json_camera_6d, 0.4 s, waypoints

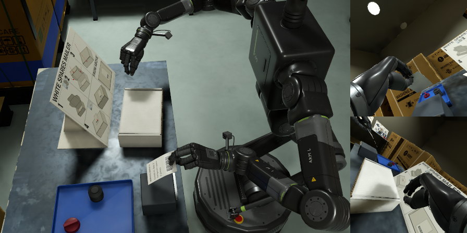R -176 -182 1410, -23 90 36, -40 25 -88, 5, tips 15 37 124, 24 56 125, 6 57 126, -10 40 66, -22 39 60. L -5 138 1080, -90 35 25, 42 56 72, 0, tips 15 -41 123, 23 -52 125, 6 -52 125, -10 -40 59, -21 -40 54. Base. Camera 1852, 0 -65 -76
{"right": {"position": [-0.176, -0.182, 1.410], "rotation": [0.888, 0.348, -0.301, -0.398, 0.255, -0.881], "gripper": 0.005, "thumb": [0.015, 0.037, 0.124], "index": [0.024, 0.056, 0.125], "middle": [0.006, 0.057, 0.126], "ring": [-0.010, 0.040, 0.066], "little": [-0.022, 0.039, 0.060]}, "left": {"position": [-0.005, 0.138, 1.080], "rotation": [-0.108, -0.752, 0.650, 0.416, 0.560, 0.716], "gripper": 0.000, "thumb": [0.015, -0.041, 0.123], "index": [0.023, -0.052, 0.125], "middle": [0.006, -0.052, 0.125], "ring": [-0.010, -0.040, 0.059], "little": [-0.021, -0.040, 0.054]}, "base": [0.000, 0.000, 0.000]}

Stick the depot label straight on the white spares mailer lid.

{"right": {"position": [-0.176, -0.182, 1.410], "rotation": [0.888, 0.347, -0.301, -0.398, 0.254, -0.881], "gripper": 0.005, "thumb": [0.015, 0.036, 0.124], "index": [0.024, 0.056, 0.125], "middle": [0.006, 0.057, 0.126], "ring": [-0.010, 0.040, 0.066], "little": [-0.021, 0.040, 0.059]}, "left": {"position": [-0.046, 0.070, 1.134], "rotation": [-0.106, -0.753, 0.650, 0.414, 0.561, 0.717], "gripper": 0.000, "thumb": [0.017, -0.056, 0.118], "index": [0.022, -0.046, 0.122], "middle": [0.005, -0.045, 0.121], "ring": [-0.010, -0.041, 0.058], "little": [-0.021, -0.040, 0.052]}, "base": [0.000, 0.000, 0.000]}
